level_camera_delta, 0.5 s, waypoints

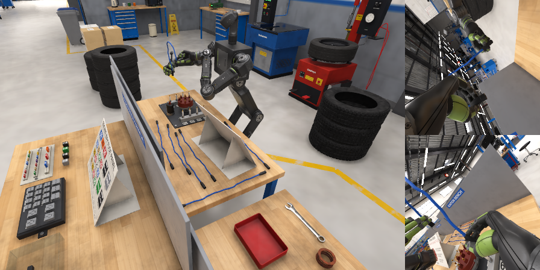R -248 637 1737, 54 7 -84, -84 -1 -54, 9, tips 15 33 125, 24 57 125, 5 58 126, -10 43 56, -22 42 51. L -185 512 1595, -82 13 -56, 56 -2 -83, 9, tips 15 -36 124, 24 -60 125, 7 -58 125, -10 -43 56, -22 -42 51. Base. Camera 1708, 0 59 81, 100 0 0

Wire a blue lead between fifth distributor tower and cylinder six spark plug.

R494550430489484496491t502521493i498491496m500489495r500500500l500500500 L521593463500460500491t502481492i498509496m499507496r500501500l501501501 B500500500
